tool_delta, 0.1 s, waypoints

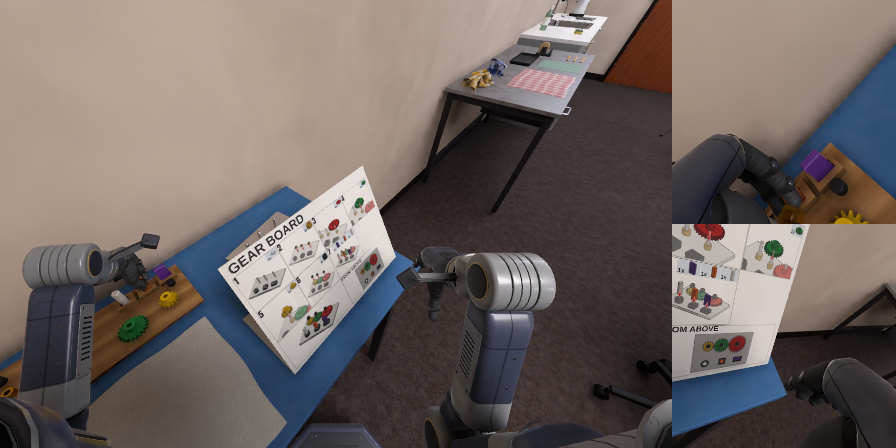R 183 467 273, 0 100 0, 0 0 100, 96, tips 15 -12 123, 21 106 124, 4 106 125, -13 107 122, -28 104 102. L -460 529 325, 0 100 0, 58 0 -81, 11, tips 15 -32 125, 23 -58 125, 6 -59 126, -10 -42 56, -22 -42 51. Base. Head 0 46. Camera 1477, 0 72 70, 100 0 0

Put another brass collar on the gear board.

R500500500500500500500 L566498499500500515489t501484495i499507497m500508497r500501501l500500500 B500500500 E503499
